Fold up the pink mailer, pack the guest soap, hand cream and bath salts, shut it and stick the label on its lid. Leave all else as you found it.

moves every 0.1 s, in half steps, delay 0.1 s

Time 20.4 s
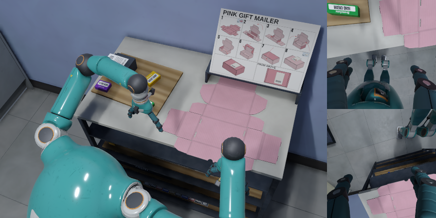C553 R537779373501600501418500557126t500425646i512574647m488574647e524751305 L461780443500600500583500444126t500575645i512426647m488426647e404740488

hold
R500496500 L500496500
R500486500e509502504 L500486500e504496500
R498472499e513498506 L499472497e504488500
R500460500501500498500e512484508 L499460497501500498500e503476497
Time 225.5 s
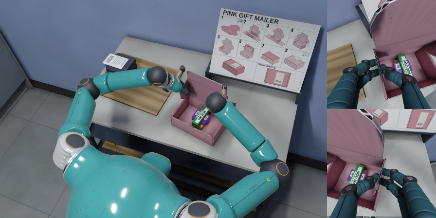C553 R542777455522581554596494471000t500488644i512507645m488500645e573755367 L502777480541581541564507423000t500503643i512485647m488491644e407751463

L510504489503498496500
Lt500485491
hold
hold
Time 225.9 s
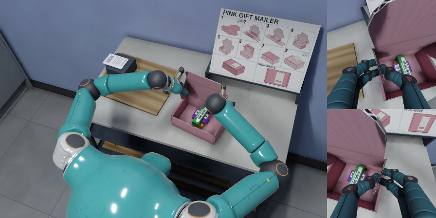C553 R542777456522580556596493473000t500489644i512508645m488500646e573755368 L501777480540580545567507426000t500503643i512484647m488491644e407752463

R478508500513498496500 L505510482509500491500
R469516491523504489500 L500518473519496484500
R465520483528500484500 L497524466526498481500
R467524483530494483500t500515492i500478489m500485492 L496526469528504480500
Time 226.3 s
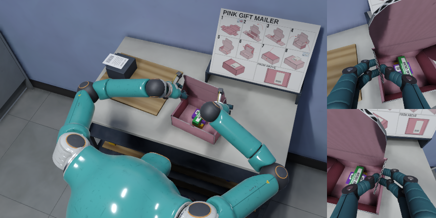C553 R539780453531569565594490467000t500489644i512509645m488500646e573760365 L500779477545570556571511431000t500503643i512484647m488491644e404757462

R472528483529492482500 L494530469529506482500m500508497
R472530483528490480500 L495532471531506481500
R474532484528490480500e491560462 L494532474531508481500e467570467
R478532482528490480500e485572454 L491532478530510483500e461580456
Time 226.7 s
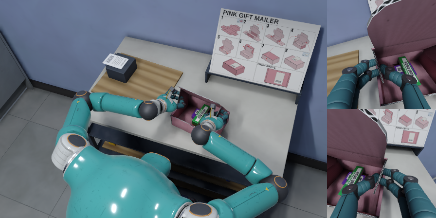C553 R537785449538548579592484465000t500489644i512508645m488500646e572771357 L497785473553548569572517433000t500503643i512484647m488491644e396769457

R484534481525488479500i500476487e485572445 L489534481531510485500e454578451
R489534481523488478500i500473485e486562443 L488532484531510485500t500486492i500531485e453566449
R489522487513492485500e491536462 L492520488520506490500e468540466
R491508495504494494500
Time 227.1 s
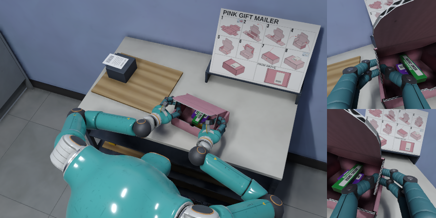C553 R536790445540529587591477465000t500488645i512506644m488500646e570784347 L494791471560529575571523434000t500504643i512486647m488491644e387782447

R492504502t500517492i500477487m500486493
L505502496
Rt500513494i500482491m500490495
Rt500504498i500494497m500496498
